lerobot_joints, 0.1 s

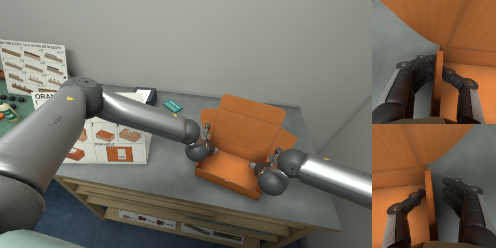R joints 62 41 -91 110 -64 -67 -111, 560 -202 32, 64 -18 -75, -24 -97 2, 35, tips 0 -28 145, 23 26 147, 0 25 147, -23 25 146. L joints 82 21 -115 98 -41 -48 -126, 615 42 31, 64 -9 -76, -16 -99 -2, 5, tips 0 17 141, 23 -5 143, 0 -6 143, -23 -6 144. Torso joints 809. Base. Camera 133 18 685, 66 16 -73, 24 -97 0
{"right_j1.pos": 61.8, "right_j2.pos": 41.4, "right_j3.pos": -90.8, "right_j4.pos": 110.3, "right_j5.pos": -64.4, "right_j6.pos": -67.1, "right_j7.pos": -111.0, "right_grip.pos": 28, "right_thumb_x.pos": 0.0, "right_thumb_y.pos": -27.6, "right_thumb_z.pos": 144.8, "right_index_x.pos": 23.0, "right_index_y.pos": 25.9, "right_index_z.pos": 146.5, "right_middle_x.pos": 0.0, "right_middle_y.pos": 25.3, "right_middle_z.pos": 146.6, "right_ring_x.pos": -23.0, "right_ring_y.pos": 25.5, "right_ring_z.pos": 146.3, "left_j1.pos": 81.8, "left_j2.pos": 21.3, "left_j3.pos": -115.4, "left_j4.pos": 97.7, "left_j5.pos": -41.0, "left_j6.pos": -47.6, "left_j7.pos": -125.5, "left_grip.pos": 4, "left_thumb_x.pos": 0.0, "left_thumb_y.pos": 16.7, "left_thumb_z.pos": 141.0, "left_index_x.pos": 23.0, "left_index_y.pos": -5.1, "left_index_z.pos": 143.2, "left_middle_x.pos": 0.0, "left_middle_y.pos": -5.6, "left_middle_z.pos": 143.3, "left_ring_x.pos": -23.0, "left_ring_y.pos": -5.8, "left_ring_z.pos": 143.7, "t1.pos": 809.2, "forward.pos": 0.0, "left.pos": 0.0, "turn_left.pos": 0.0}

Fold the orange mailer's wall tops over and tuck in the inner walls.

{"right_j1.pos": 61.8, "right_j2.pos": 41.4, "right_j3.pos": -90.8, "right_j4.pos": 110.3, "right_j5.pos": -64.3, "right_j6.pos": -67.0, "right_j7.pos": -111.1, "right_grip.pos": 28, "right_thumb_x.pos": 0.0, "right_thumb_y.pos": -28.0, "right_thumb_z.pos": 144.8, "right_index_x.pos": 23.0, "right_index_y.pos": 25.4, "right_index_z.pos": 146.9, "right_middle_x.pos": 0.0, "right_middle_y.pos": 25.7, "right_middle_z.pos": 146.7, "right_ring_x.pos": -23.0, "right_ring_y.pos": 24.9, "right_ring_z.pos": 146.6, "left_j1.pos": 81.5, "left_j2.pos": 21.1, "left_j3.pos": -115.9, "left_j4.pos": 97.2, "left_j5.pos": -39.9, "left_j6.pos": -47.6, "left_j7.pos": -126.1, "left_grip.pos": 0, "left_thumb_x.pos": 0.0, "left_thumb_y.pos": 3.3, "left_thumb_z.pos": 136.1, "left_index_x.pos": 23.0, "left_index_y.pos": 5.7, "left_index_z.pos": 140.3, "left_middle_x.pos": 0.0, "left_middle_y.pos": 4.0, "left_middle_z.pos": 140.6, "left_ring_x.pos": -23.0, "left_ring_y.pos": 6.0, "left_ring_z.pos": 139.8, "t1.pos": 809.2, "forward.pos": -0.1, "left.pos": 0.0, "turn_left.pos": 0.0}
